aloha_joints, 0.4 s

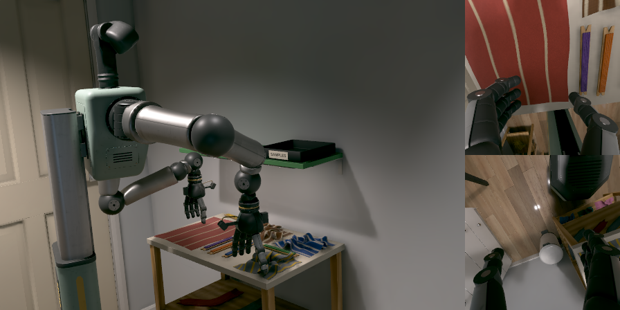R joints 85 78 -109 126 -71 -15 47, 348 -368 148, 0 0 -100, 0 100 0, 126, tips 0 -75 145, 23 74 147, 0 74 147, -23 74 147. L joints -7 3 0 120 7 -114 90, 401 252 103, 0 0 -100, 10 -100 0, 80, tips 0 54 146, 23 -44 147, 0 -44 147, -23 -44 147. Torso joints 836. Base. Camera -218 -1583 701, 39 90 -18, 91 -41 -6
[-0.125, 0.046, 0.000, 2.101, 0.121, -1.982, 1.565, 0.63, 0.000, 0.054, 0.146, 0.023, -0.044, 0.147, 0.000, -0.044, 0.147, -0.023, -0.044, 0.147, 1.484, 1.355, -1.897, 2.205, -1.243, -0.254, 0.812, 1.00, 0.000, -0.075, 0.145, 0.023, 0.074, 0.147, 0.000, 0.074, 0.147, -0.023, 0.074, 0.147, 0.836, 0.000, 0.000, 0.000]

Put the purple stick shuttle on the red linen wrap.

[-0.093, 0.060, -0.083, 2.061, 0.133, -1.969, 1.692, 0.39, 0.000, 0.039, 0.145, 0.023, -0.026, 0.147, 0.000, -0.026, 0.147, -0.023, -0.026, 0.147, 1.484, 1.355, -1.897, 2.205, -1.243, -0.254, 0.812, 1.00, 0.000, -0.075, 0.145, 0.023, 0.074, 0.147, 0.000, 0.074, 0.147, -0.023, 0.074, 0.147, 0.836, 0.000, 0.000, 0.000]
